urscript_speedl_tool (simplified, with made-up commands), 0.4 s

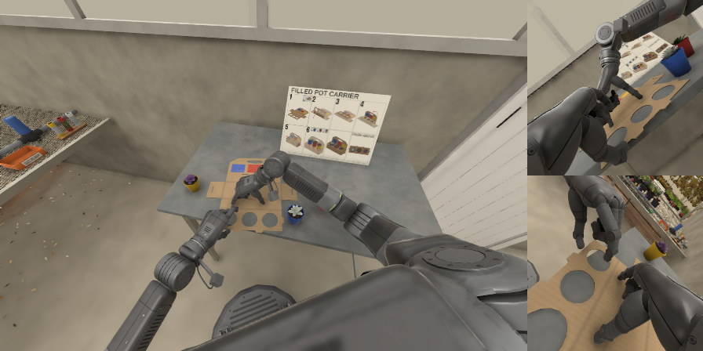R -61 584 365, 0 100 1, -100 0 -4, 72, tips 16 -13 123, 14 104 124, 6 43 74, -10 40 66, -19 34 61. L -107 564 278, 30 77 57, -36 64 -68, 42, tips 15 -8 118, 15 -86 119, 6 -44 74, -10 -40 66, -21 -39 60. Base. Head -19 49. Camera 596, 0 76 65, 100 0 0

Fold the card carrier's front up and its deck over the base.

right: speedl(in_tool([0.001, 0.001, -0.001, 0.00, 0.00, 0.00]), a=5)
right: rq_move(105)
right: set_thumb([0.000, 0.000, 0.000])
right: set_index([0.000, 0.000, 0.000])
right: set_middle([0.000, 0.000, 0.000])
right: set_ring([0.000, 0.000, 0.000])
right: set_little([0.000, 0.000, 0.000])
left: speedl(in_tool([-0.010, -0.031, 0.000, 0.00, 0.00, 0.00]), a=5)
left: rq_move(145)
left: set_thumb([0.000, 0.000, 0.000])
left: set_index([0.000, 0.000, 0.000])
left: set_middle([0.000, 0.000, 0.000])
left: set_ring([0.000, 0.000, 0.000])
left: set_little([0.000, 0.000, 0.000])
set_base([0.000, 0.000, 0.000])
set_head([0.00, 0.00])
